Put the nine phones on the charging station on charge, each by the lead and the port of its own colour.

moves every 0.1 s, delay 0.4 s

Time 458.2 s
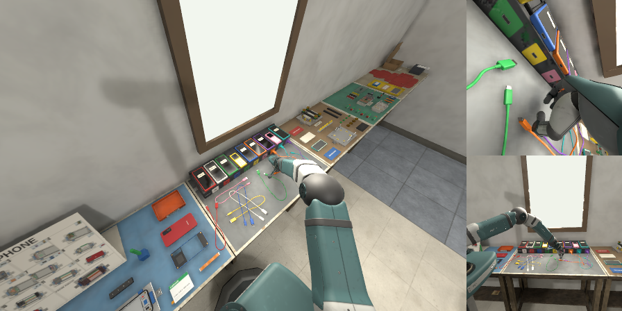C550 R569704398532594513468498595011t518528607i518565608m506543574e559595300 E552550

R502503494
R501505494
R501504494
R502503494500501500500t501496502
R502499496
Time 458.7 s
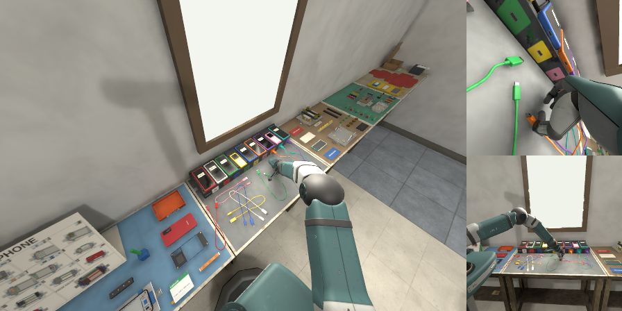C550 R570705395532594513468498595009t517530605i518565608m506543574e559593300 E552550

R502494499t502495503
R508489503500501500500t502495503
R518484506500503500500
R525481507500504500500t500501500
R527481507500504500500t499502499
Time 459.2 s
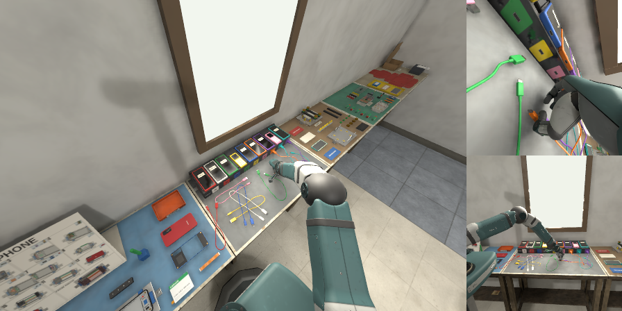C550 R570705393532594513469498595010t517529605i518565608m506543574e560591299 E552550

R520486506500503500500
R510493503
hold
Rt500501500
hold
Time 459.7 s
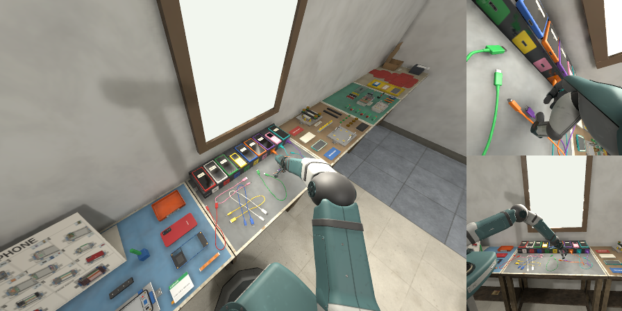C550 R580696396532594511474498597012t518527607i518565608m506543574e564589298 E552550

R503505503
R507513508500501500500
R510518511
R510518511501501500500
R507515507501501500500
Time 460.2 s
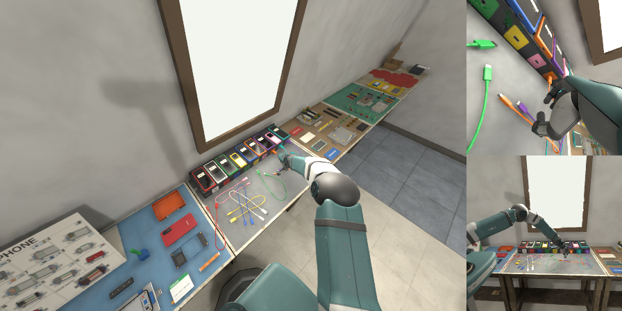C550 R582696397533594510475498597011t518528607i518565608m506543574e565590298 E552550

R504512503
R501510500
R500509499
R500507497
R501503495
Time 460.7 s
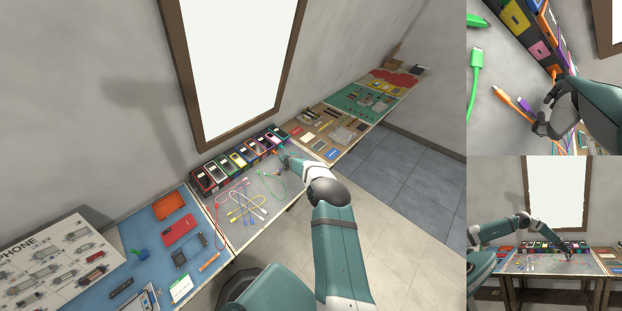C550 R586705402533594510477498597011t518528607i518565608m506543574e567600300 E552550

R501501493
R499501492t500498501
R497501493
R494500495500499500500
R491500496
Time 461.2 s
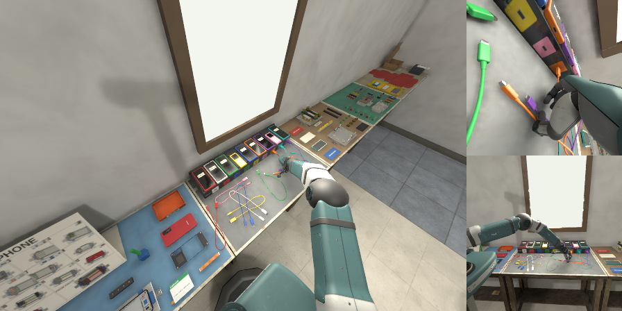C550 R586707399533594510477498597010t517529606i518565608m506543574e567601300 E552550

R490500497500499500500
R492501497500499500500
R494502498500499500500t501500500
R496502498
hold
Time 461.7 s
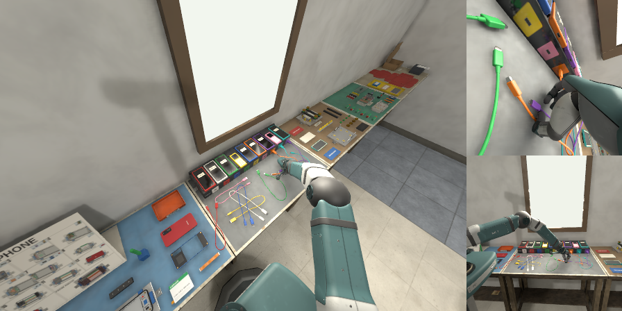C550 R582707397532594511475497597012t517528607i518565608m506543574e565598300 E552550

hold
Rt502501500i500499500
R500503500t501505500i500495500
R500506500
R500507499i501495500
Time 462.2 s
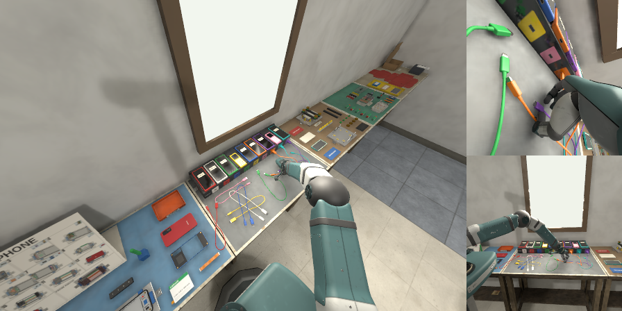C550 R581707397532594511475497597011t517528606i518565608m506543574e565597300 E552550

R501509499i501495500
R501509499
Rt501498500i500496500
R501510498i500496501
Ri500496501
Ri500496501
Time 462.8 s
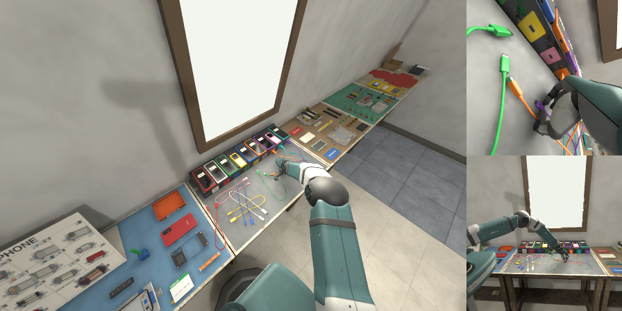C550 R581707398532594512475497597006t516531606i518561607m506543574e565598301 E552550

R501510497t501501500i500500501
Rt501504499i500498499m500500498
R501511497t502506498i501496498m500500497
Rt502505499m500500497
Rm500500497
Rm500500497
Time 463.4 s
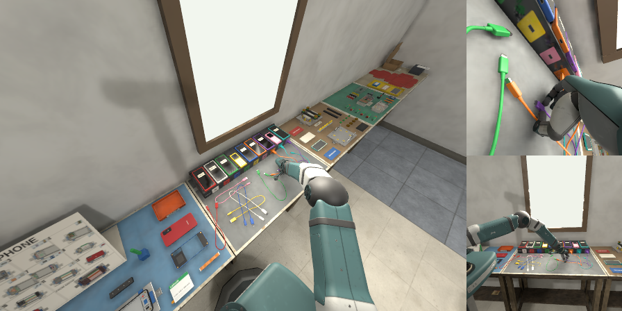C550 R581708398532594512475497597005t516531605i518559607m506543574e565598301 E552550

Ri501495500m500500497
hold
R500501501500500500500t502503499i501494499m500500497
R500502500499500500500t502507497i502491497m500500497
R501503500498499499500t502509496i502489496m500500497
